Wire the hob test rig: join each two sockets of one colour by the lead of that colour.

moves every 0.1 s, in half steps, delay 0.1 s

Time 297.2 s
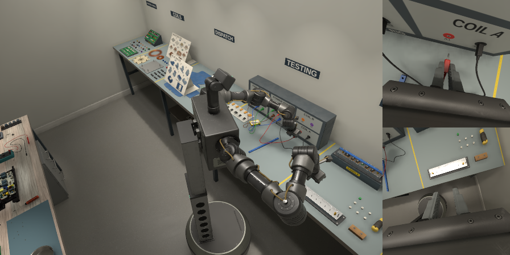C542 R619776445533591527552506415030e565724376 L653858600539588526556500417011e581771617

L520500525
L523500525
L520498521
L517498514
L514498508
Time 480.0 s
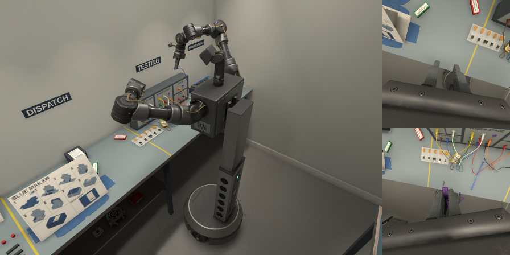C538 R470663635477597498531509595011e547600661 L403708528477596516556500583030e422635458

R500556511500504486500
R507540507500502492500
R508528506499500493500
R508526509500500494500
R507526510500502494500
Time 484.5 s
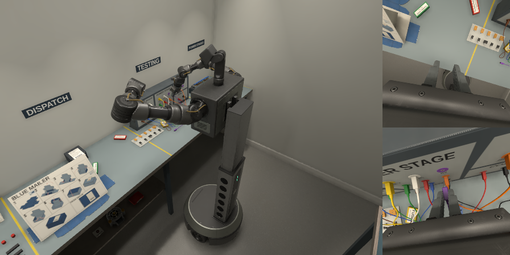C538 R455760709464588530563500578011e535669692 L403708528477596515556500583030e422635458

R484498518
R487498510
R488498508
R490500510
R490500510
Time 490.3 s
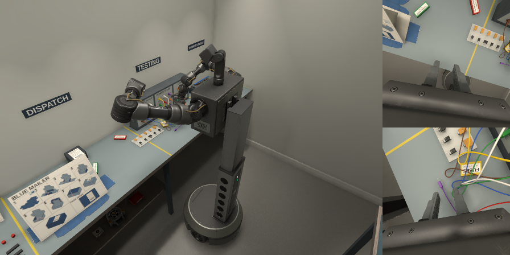C538 R465771648468589468436505577030e534674692 L403708528477596515556500583030e422635458

R503584456503466506500e462562475
R503572475504476504500e483564483
R503552486503484503500e495550489
R503530494503492503500e496526493
R501510499
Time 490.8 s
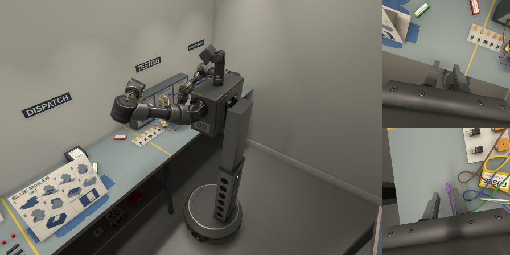C538 R466789638474588461419501558030e527688687 L403708528477596516556500583030e422635458

hold
R500500500
hold
hold
hold
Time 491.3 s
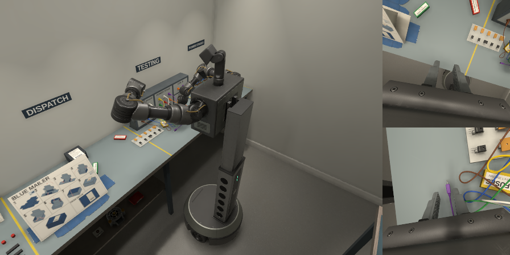C538 R466791638473588462418500557030e527689687 L403708528477596515556500583030e422635458

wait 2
R497512500
R493526496500502500500
R492544491499504499500
R490552490500504500500
R490550493500504500500
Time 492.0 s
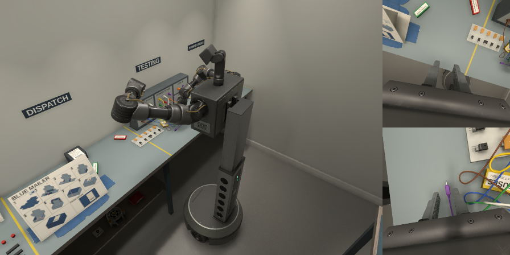C538 R465795637473588462419501558030e526693685 L404708528477596515556500583030e422635458

R494542494
R497536497
R500530497
R499516499
hold
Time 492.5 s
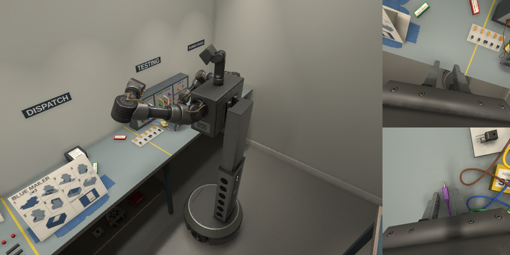C538 R463806636473588462420501560030e524701681 L403708528477596515556500583030e422635458

hold
hold
R501500501500500500470
hold
hold
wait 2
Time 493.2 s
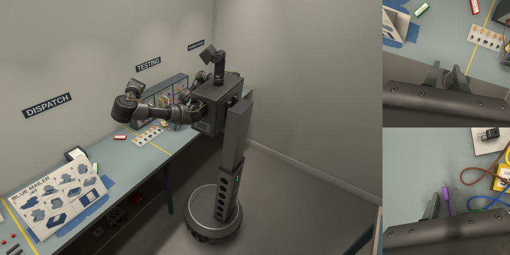C538 R463807636473588462420501560030e524702681 L403708528477596515556500583030e422635458

hold
hold
hold
R500490500
R500470500e501474510
R507444504497502500500e509458521
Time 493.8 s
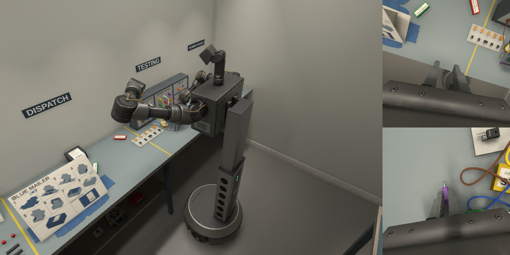C538 R463806636473588462420501560011e524701681 L403708528477596515556500583030e422635458

R524422510496506498500e533442538
R542408524493512496500e554436548
R554402534492518494500e572430553
R561404547492522494500e584432550
R561408555493526496500e596434546
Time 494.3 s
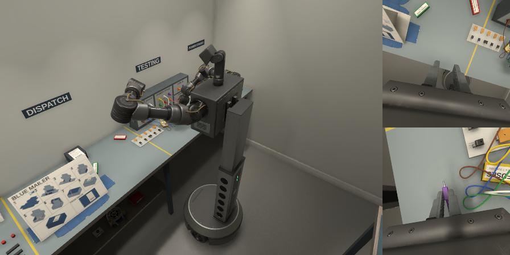C538 R470787640471588461425504566011e533688691 L403708528477596516556500583030e422635458

R556414568496528496500
R553420576499532496500
R550424585502536496500
R549428592503538497500
R546434595503540497500e599454511
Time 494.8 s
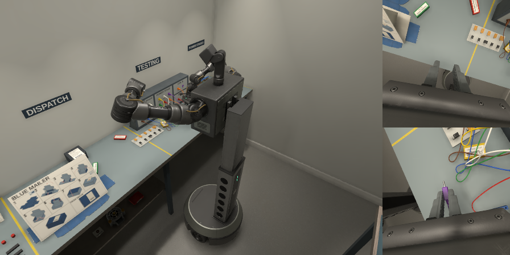C538 R484766657465588467444508582011e558673700 L403708528477596515556500583030e422635458

R543442594501542499500e592462504
R537448597503542500500
R533454596503542500500
R529460597503542500500
R524466598501542499500
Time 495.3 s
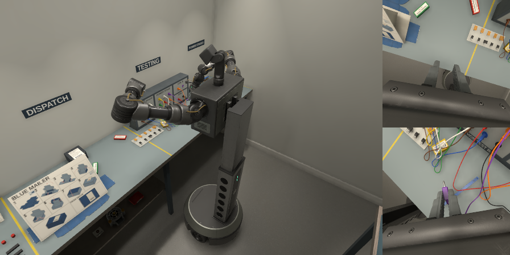C538 R494752680456588483476507597011e581665701 L404708528477596516556500583030e422635458

R520474597501542499500
R517478597501542499500e523488495
R516484598503542500500
R510488598504542499500
R509494599504544499500
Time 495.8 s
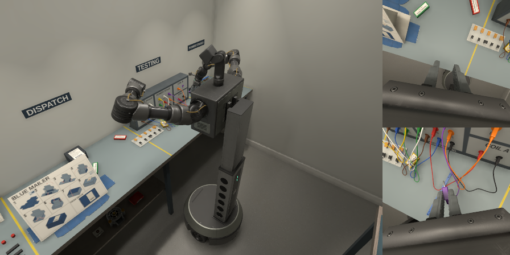C538 R499745705454589500512506599011e590663699 L404708529477596515556500583030e422636458

R503502599503542497500
R499510598503542497500
R492518593504540499500
R486526587504538499500e450504506
R480534580506532497500
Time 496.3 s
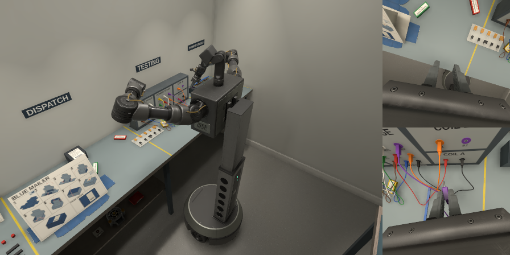C538 R500746729459589519547503588011e585664700 L404708529477596515556500583030e422635458

R473542567506524497500
R468548553504516499500
R464544540
R467538529
R476526518
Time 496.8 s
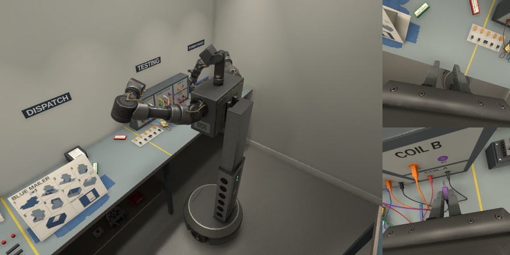C538 R493756745465589528563500578011e569669701 L403708528477596515556500583030e422635458

hold
hold
hold
R500500500
hold
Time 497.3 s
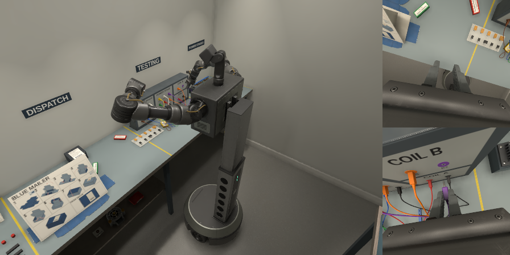C538 R490760747464589529563500578011e564671701 L403708529477596515556500583030e422635458

hold
R493500510
R488500520
R482498525501500501500
R480500525
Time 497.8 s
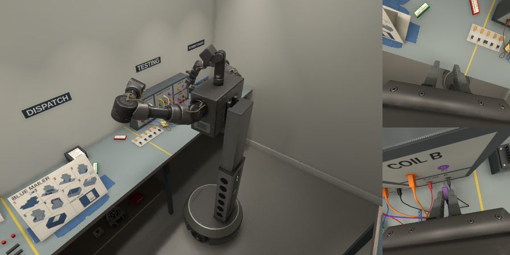C538 R489760749464589528562500578011e562672700 L404708528477596515556500583030e422635458

R481500521
R484500515
R488498511
R491498508
R490500507
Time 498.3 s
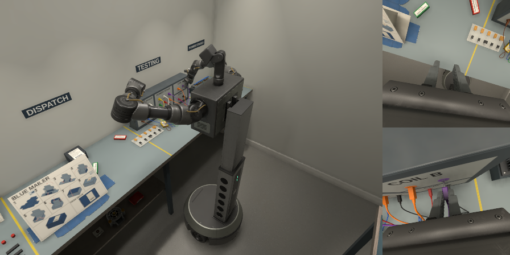C538 R484760754464589529563500578011e556674699 L403708529477596515556500583030e422635458

R487500510
R488502508 L499500501
hold
hold
hold
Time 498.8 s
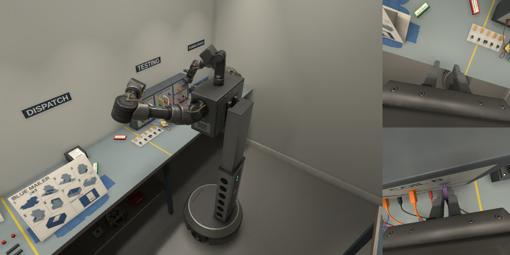C538 R483760755464589529563500578011e553674699 L404708528477596516556500583030e422635458

hold
hold
R488502508503500503500
R481502515
R474502519504500504500
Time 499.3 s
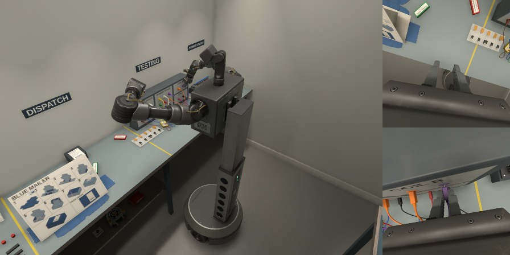C538 R483760755463588529563500578011e553675699 L404708528476596516556500583030e422635458

R470502523506500506500
R473502523
hold
R487502512503500503500e497492500
R494502506500500500500
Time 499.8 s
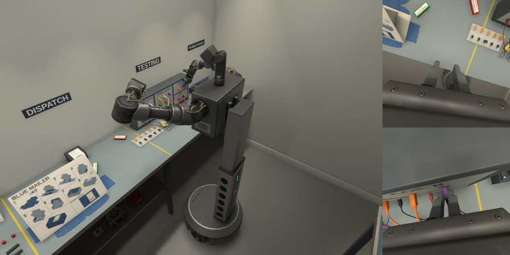C538 R482760756463588530563500578011e550676698 L404707528476596516556500583030e422635458

R499502501
R500502500
R499502499
R497502500500500500500
R493502504501500501500 L499500501
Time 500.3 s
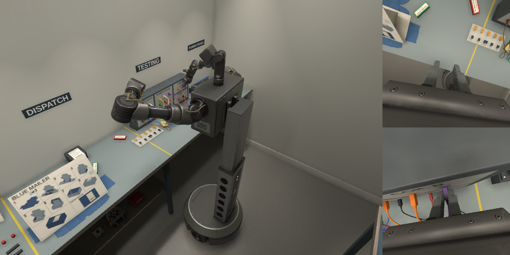C538 R482760756464588530563500578011e551674698 L404708528477596515555500583030e422635458

R487502510503500503500
R483502514
R483502517
R480502516504500504500 L497502506
hold
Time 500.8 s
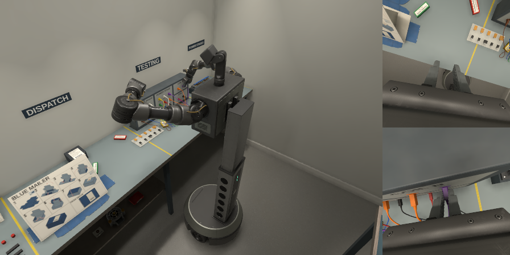C538 R482760756464588529563500578011e549675698 L404707528476596516556500583030e422635458

hold
hold
R491502508503500506533
R499500501
R507488493
R514472486 L499500501
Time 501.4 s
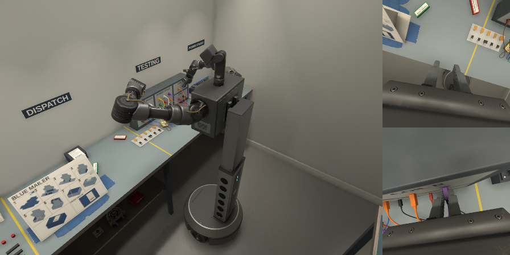C538 R482760756463588530563500578011e551674698 L404708528476596516556500583030e422635458

R535450475499500501500
R548430466491502503500 L503498497
R556418458486504505500
R552416453481504507500e582452502
R535418441481500507500e569452497
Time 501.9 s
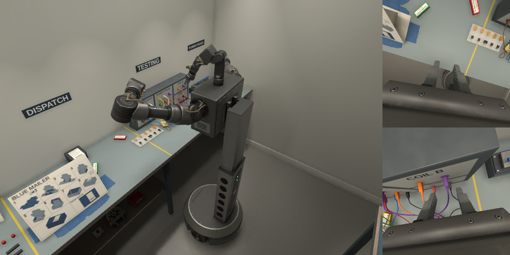C538 R490747750461588527564505577044e567666701 L403708528477596516555500583030e422635458

R513420427481496507500 L500500500
R492426411486490505500
R477432403487486504500 L499500496
R474442398489484503500
R479452396489484500500
